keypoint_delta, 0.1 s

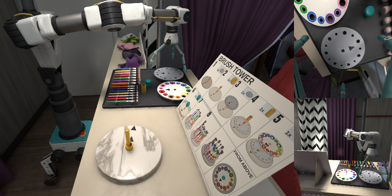R 137 393 937, 0 100 0, -67 0 74, 175, tips 0 -121 184, 105 60 183, -105 61 183. Base. Camera 466, 0 56 83, 100 0 0

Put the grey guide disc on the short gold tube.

R500526499t500509505i492496506m507496505
